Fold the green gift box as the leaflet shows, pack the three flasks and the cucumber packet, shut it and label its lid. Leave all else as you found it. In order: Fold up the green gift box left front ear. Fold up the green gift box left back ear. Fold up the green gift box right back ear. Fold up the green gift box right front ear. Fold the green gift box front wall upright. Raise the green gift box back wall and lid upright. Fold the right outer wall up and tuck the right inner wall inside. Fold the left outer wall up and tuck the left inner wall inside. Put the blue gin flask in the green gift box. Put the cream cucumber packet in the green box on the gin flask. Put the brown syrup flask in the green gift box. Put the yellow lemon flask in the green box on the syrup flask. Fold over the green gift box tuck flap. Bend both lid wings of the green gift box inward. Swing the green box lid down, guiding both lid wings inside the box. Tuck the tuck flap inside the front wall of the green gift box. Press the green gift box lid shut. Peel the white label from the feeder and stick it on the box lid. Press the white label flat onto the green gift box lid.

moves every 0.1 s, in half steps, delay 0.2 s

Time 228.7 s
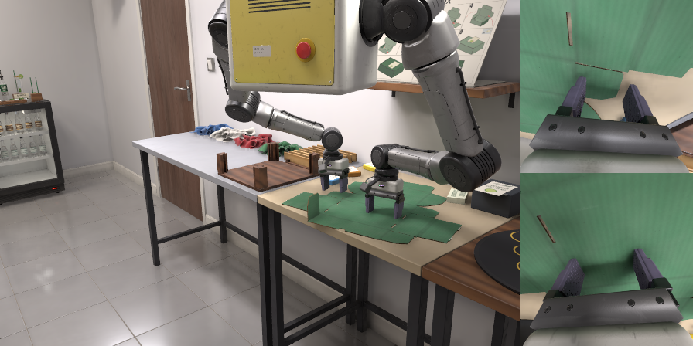C517 R593632574497600496422500562080e620572500 L563631625505600495422507563060e486551629

L518504484
L516502484
hold
hold
L506494487499500498500
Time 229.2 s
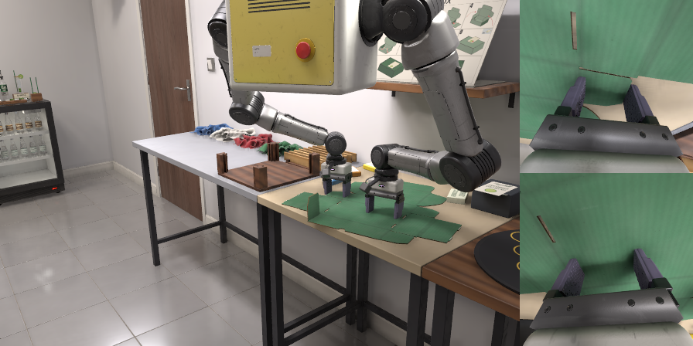C517 R593632574497600496422500562080e621572500 L565633623504600497422505562062e489553628

L508486487
L511472484497500497500
L516462480
L521458474496500495500
L521466474493500492500
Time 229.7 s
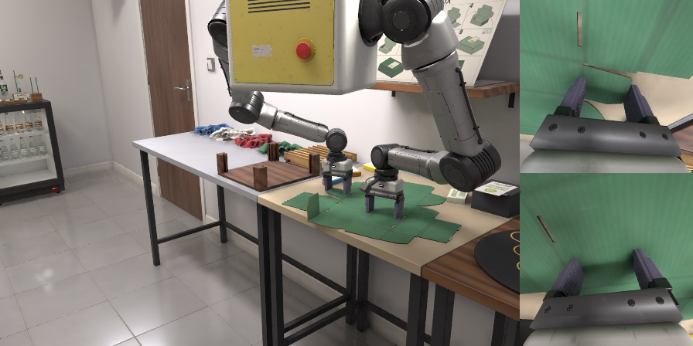C517 R593632574497600496422500562080e621572500 L566629623504600497421505562063e488552628

L501500491e489496504
L478536510493500492500e477502499
L476548510
L485540505496500495500
L496522499496500495500
